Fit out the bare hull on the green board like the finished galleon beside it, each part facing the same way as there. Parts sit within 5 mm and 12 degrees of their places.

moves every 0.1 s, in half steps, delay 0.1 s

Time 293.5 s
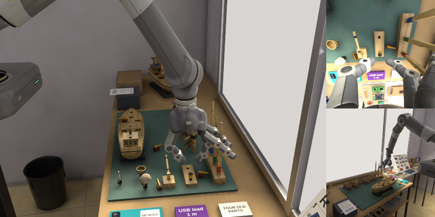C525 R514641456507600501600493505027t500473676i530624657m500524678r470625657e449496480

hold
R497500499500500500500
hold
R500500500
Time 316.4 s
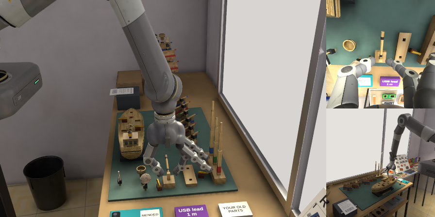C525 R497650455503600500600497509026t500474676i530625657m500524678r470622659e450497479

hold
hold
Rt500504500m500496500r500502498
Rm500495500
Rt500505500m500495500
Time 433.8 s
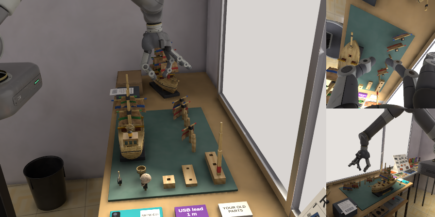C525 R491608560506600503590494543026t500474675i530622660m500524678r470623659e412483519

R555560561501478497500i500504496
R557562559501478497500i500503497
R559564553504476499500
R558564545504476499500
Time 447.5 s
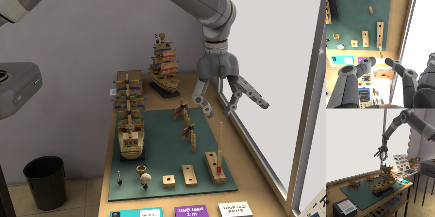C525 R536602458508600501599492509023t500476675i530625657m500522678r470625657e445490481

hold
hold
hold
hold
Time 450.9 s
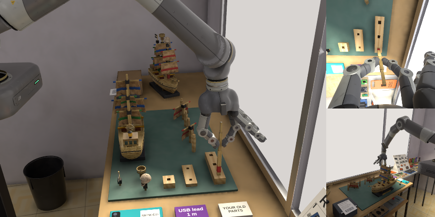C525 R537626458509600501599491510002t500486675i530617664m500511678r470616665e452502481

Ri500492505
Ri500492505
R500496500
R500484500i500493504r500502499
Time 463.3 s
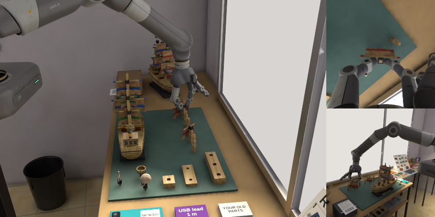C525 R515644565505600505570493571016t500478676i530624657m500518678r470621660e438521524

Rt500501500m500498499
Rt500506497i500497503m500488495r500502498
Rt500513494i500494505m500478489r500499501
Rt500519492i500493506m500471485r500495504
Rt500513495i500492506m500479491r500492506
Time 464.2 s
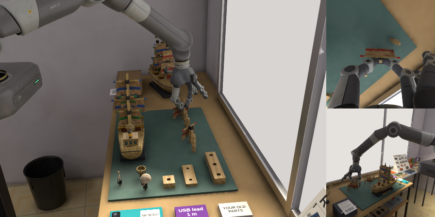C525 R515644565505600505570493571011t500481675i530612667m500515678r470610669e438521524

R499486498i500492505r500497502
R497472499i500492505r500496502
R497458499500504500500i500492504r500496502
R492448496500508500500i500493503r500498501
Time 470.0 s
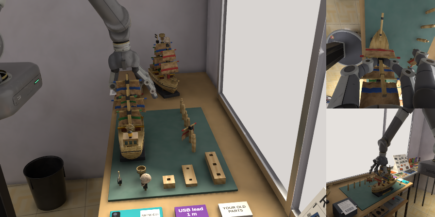C525 R461616531506600502599494512011t500481675i530594677m500515678r470594677e399469511

Rt500499500m500499500
Rt500498500m500501500
Rt500497500m500503500
Rt500497500m500504500
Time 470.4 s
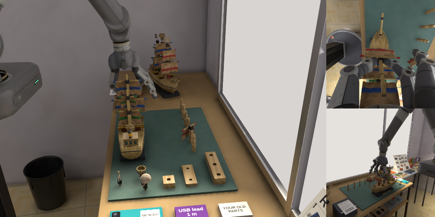C525 R461616531506600502599494512014t500479676i530594677m500516678r470594677e399469511

Rt500495500i500509496m500507500r500509496
Rt500496500i500517491r500517491
Rt500498500i500523486r500521487
Rt500499500i500519487r500520486
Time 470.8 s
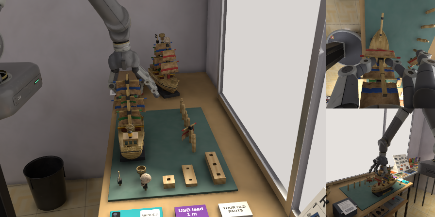C525 R461616530506600502599494512025t500475676i530606671m500523678r470605671e399469511

Ri500512491r500514489
Ri500508493r500509493
Rr500505496
hold
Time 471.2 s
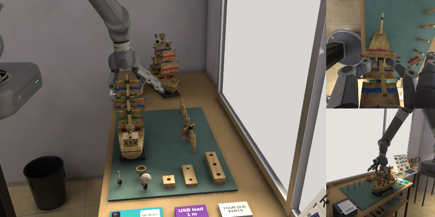C525 R461616531506600502599494512026t500474676i530622659m500524678r470623658e399469511

Ri500502498
hold
R500490500e488498502
R500474500
R500454500
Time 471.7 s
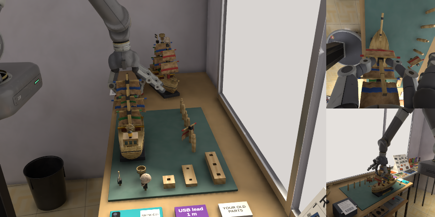C525 R461615531506600502599494512026t500474676i530624657m500524678r470625657e396469511

R500438500
R500430500
R500428500
R500426500
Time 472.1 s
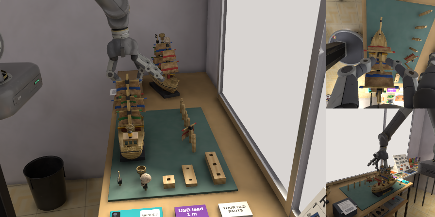C525 R461603531506600503599493512026t500474676i530625657m500524678r470624657e391464505

R502426499
R508436497
R519452493
R539474491498496501500
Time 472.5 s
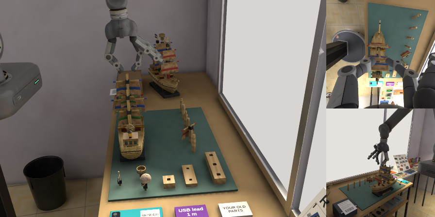C525 R461587530506600503599493512026t500474676i530625657m500524678r470624657e386458496

R562496484498492501500
R578518481500486500500e551526537
R586536478500478500500e565534539
R587550476499474498500e575540533
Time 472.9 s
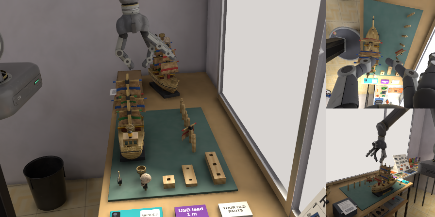C525 R476587527506600502598494520026t500474676i530625657m500524678r470625657e396463502

R585558476499474498500e580544523
R581562478501474497500e580548516
R579566478501474497500
R576570480501474497500
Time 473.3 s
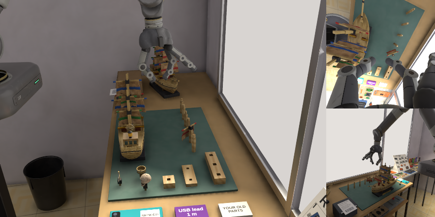C525 R492597523505600503593494537026t500474676i530625657m500524678r470625657e410471506

R571574479501474497500
R567578481501474497500
R562582484501474497500
R555584487501474497500
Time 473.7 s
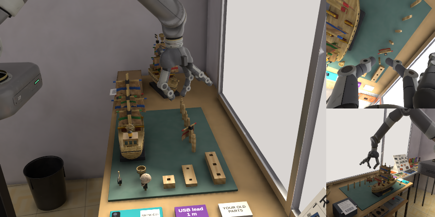C525 R510616518505600504582494557026t500474676i530625657m500524678r470625657e432488506

R545584489501476497500
R529574492501482497500
R516554497501488497500
R506532498501492497500
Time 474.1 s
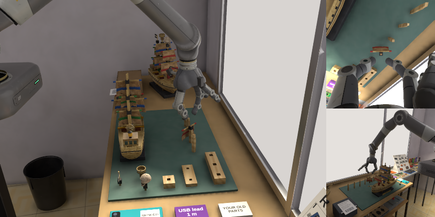C525 R518631516504600505573494568026t500474676i530625657m500524678r470624657e441498504

hold
hold
hold
hold
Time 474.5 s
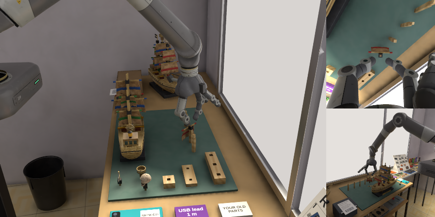C525 R519635516505600505570493571026t500474676i530625657m500524678r470624657e443500503

hold
hold
R500500500
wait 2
R500512500e501510510
R502524499e506518511
R503532501e510520503
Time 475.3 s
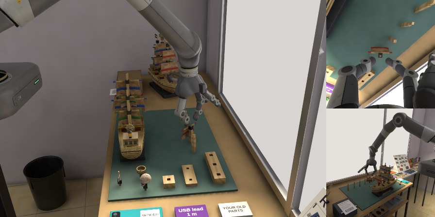C525 R519636516505600505570493571026t500474676i530625657m500524678r470624657e443501504

R502534499
R499530498
R500520500
R500510500499500498500
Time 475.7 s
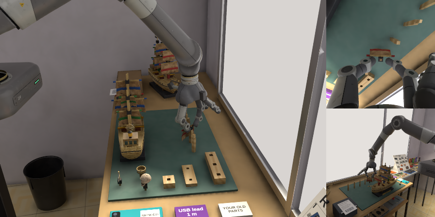C525 R519644516505600505570493571026t500474676i530625657m500524678r470624657e446506504

hold
R498498501
Rt500504500m500495500
Rm500494500
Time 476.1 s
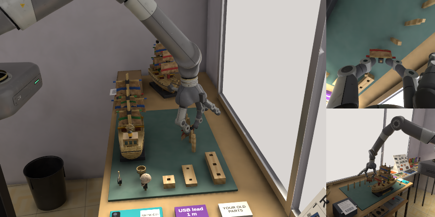C525 R519644516505600505570493571026t500474676i530625657m500524678r470624657e445506505

Rt500504500
Rt500505500m500494499
Rm500494499
Rt500505500m500494500
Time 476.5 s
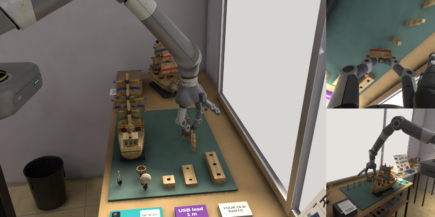C525 R519644516505600505570493571015t500479676i530625657m500517678r470624657e445506505

Rt500505500m500499500
Rt500505500m500501500
Rt500503499i500499501m500493497
Rt500509496i500494505m500481492r500496504
Rt500515492i500493506m500471486r500493506
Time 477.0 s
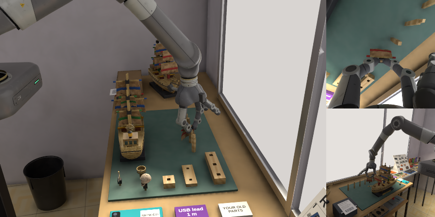C525 R519644516505600505570493571009t500483676i530623658m500515678r470624658e445506505

Rt500512494i500492506m500477490r500493506
Rt500510496i500492506m500482493r500492506
Rt500511495i500492506m500479491r500492506
Rt500513494i500492505m500476489r500492506
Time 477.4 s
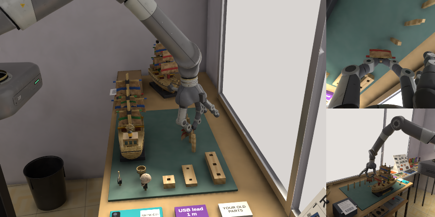C525 R519644516505600505570493571008t500483675i530615665m500514678r470616665e445506505

Rt500511495i500492505m500479491r500492505
Rt500513494i500492505m500477489r500492505
Rt500515493i500492505m500474487
Rt500517493i500492505m500471486r500493504
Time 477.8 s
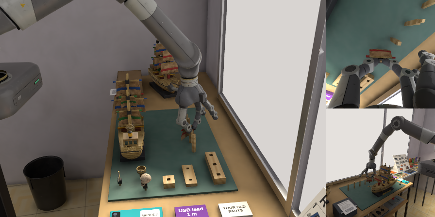C525 R519644516505600505570493571008t500483675i530605671m500514678r470606671e445506505

Ri500492504
hold
Rm500472486r500497501
Ri500497501
Rr500497501
R500492500r500496501
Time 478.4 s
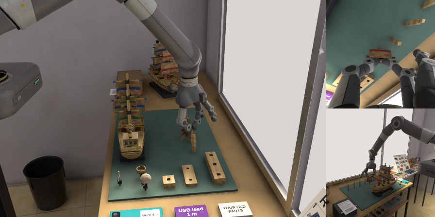C525 R519644516505600505570493571007t500483675i530595676m500514678r470598675e445506505

R500478500
R498462501500502500500t500515493m500474487r500497501
R494452502500506500500t500510496i500499501m500483493r500498501
R484444510500512500500t500507497m500487495r500499501
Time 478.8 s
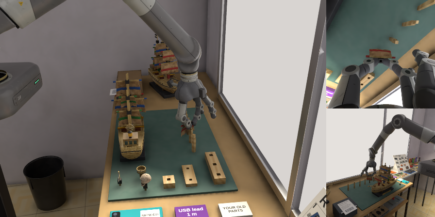C525 R519639516506600505571492570007t500483675i530594676m500514678r470594676e444503504

R466436523501520502500
R448430533501528502500t500508497m500485494r500501500
R438430541499530503500t500510496i500501499m500483493
R435432544499528503500t500512495m500480491
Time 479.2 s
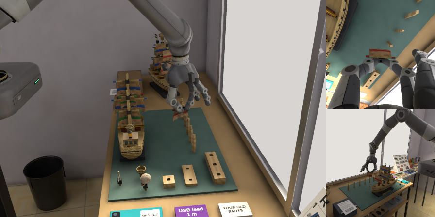C525 R510624521506600505582492557008t500482675i530593677m500514678r470594677e434492507

R434434547499526503500t500514494m500477489e424454531
R429436546499526503500t500516493m500475488
R427438545499526503500t500518492m500472486
R426440543499524503500
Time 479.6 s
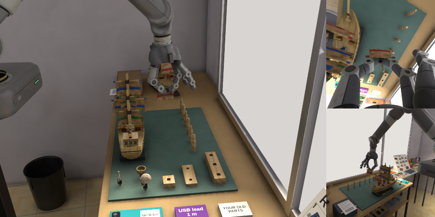C525 R495610531506600503592493539007t500483675i530594676m500514678r470595676e417481513

R425442539501524502500
R421442534501524502500
R416444527499524503500
R415450517499520503500e426462482
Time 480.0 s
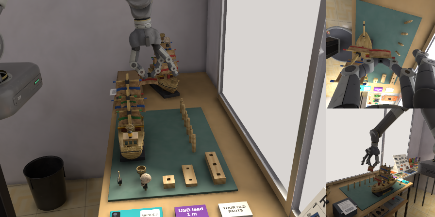C525 R476595540506600503598494518007t500483675i530595676m500513678r470595676e396469511

R419460505499512503500e435464472
R434474493499506503500e453470468
R460492482
R480504486t500516493m500475488
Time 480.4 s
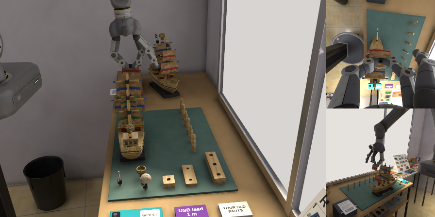C525 R462589539506600502599494512007t500483675i530595676m500513678r470595676e386463506

R493506492t500514494i500499501m500478490r500499500
Rt500508497i500498501m500486494r500498501
Rt500507497i500499501m500488495r500499500
hold
Rt500508497i500501500r500501500
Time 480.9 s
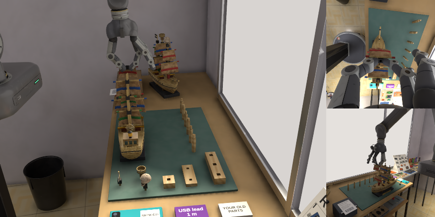C525 R460590538505600502599495512008t500482675i530594677m500514678r470593677e385462504

hold
hold
R500500489
R501500478
R503500471
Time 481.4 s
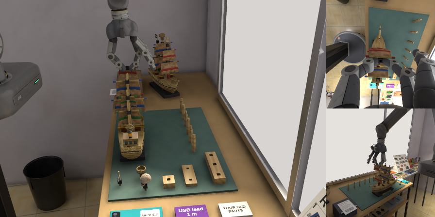C525 R461590536505600502599495512008t500482675i530595677m500514678r470594677e385461503

R503502471
R503506478
R502510487
R500510494
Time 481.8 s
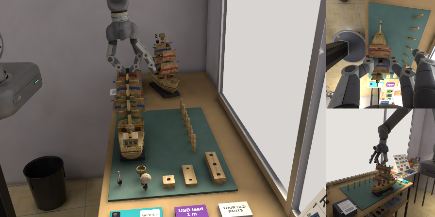C525 R461591531505600502599495512008t500482675i530595677m500514678r470594677e386460501

R499508498
R500504500
R500502500
hold
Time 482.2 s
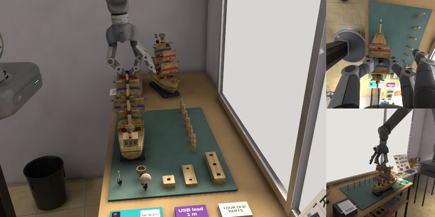C525 R461593531505600502599495512008t500482675i530595677m500514678r470594677e387461502

hold
R500510500
R500520500
R499528498
R500530500
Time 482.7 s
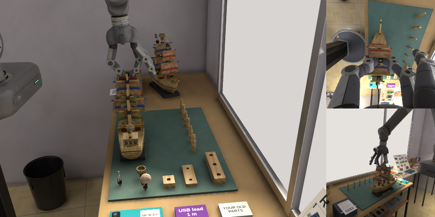C525 R461596531505600502599495512008t500482675i530595677m500514678r470594677e388462504

R500524500
R499516498
hold
R500502500
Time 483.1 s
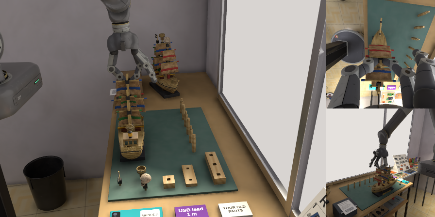C525 R461601530505600502599495512008t500482675i530595677m500514678r470594677e390464506

hold
R500500500
Rt500506498m500491497
Rt500502499m500497499
Rt500499500m500501500
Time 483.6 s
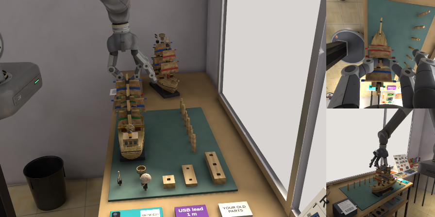C525 R461601531505600502599495512009t500482675i530595677m500514678r470594677e390464506

Rt500498500m500502500
Rt500496500m500503500
Rt500495500m500504500
Rt500494500i500515492m500506500r500515492
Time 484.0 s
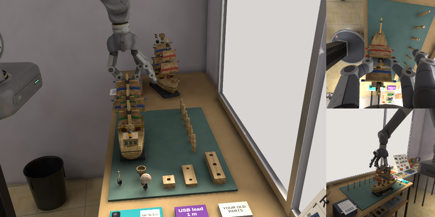C525 R461601531505600502599495512013t500480675i530595677m500516678r470594677e390464506

Rt500497500i500517491r500521488
Ri500517490r500522486
Ri500514490r500516488
Ri500511492r500511491
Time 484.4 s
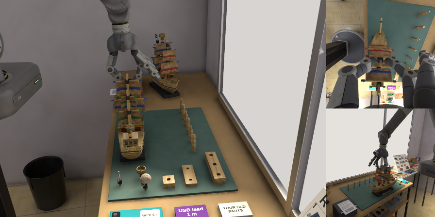C525 R461601531505600502599495512023t500475676i530612668m500522678r470615665e390464506

Ri500510491
Ri500507494r500504497
hold
Rr500501499
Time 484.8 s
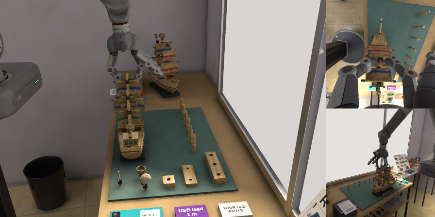C525 R461601531505600502599495512023t500475676i530623658m500522678r470624657e390464506

R500498500
R500484500
R500466500
R500450500
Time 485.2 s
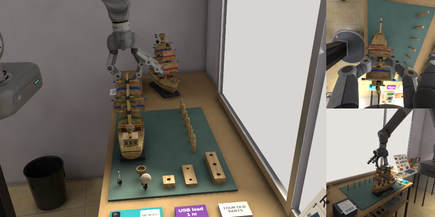C525 R461598531505600502599495512023t500475676i530625657m500522678r470625657e389463505

R499444496t500496501m500504500
R502448487t500490501m500510500e479482469
R506458470t500491500
R512470445500502500500
